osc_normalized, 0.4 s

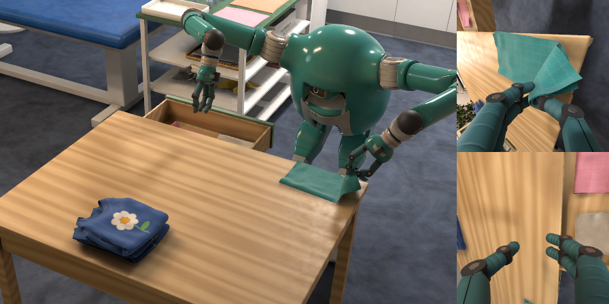R 545 -316 901, 41 0 -91, -91 0 -41, 40, tips 0 -29 146, 12 28 147, -12 27 147. L 602 247 862, 19 -57 -80, 2 82 -58, 0, tips 0 7 146, 12 -5 148, -12 -4 147. Base. Camera 2224 606 1978, -75 -36 -55, -45 89 2

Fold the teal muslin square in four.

[0.000, 0.000, 0.000, 0.000, 0.000, 0.000, 0.37, 0.000, 0.000, 0.000, 0.000, 0.000, 0.000, 0.000, 0.000, 0.000, -0.006, -0.131, 0.107, 0.375, -0.014, -0.011, 1.00, 0.000, 0.000, 0.000, 0.000, 0.000, 0.000, 0.000, 0.000, 0.000, 0.000, 0.000, 0.000]
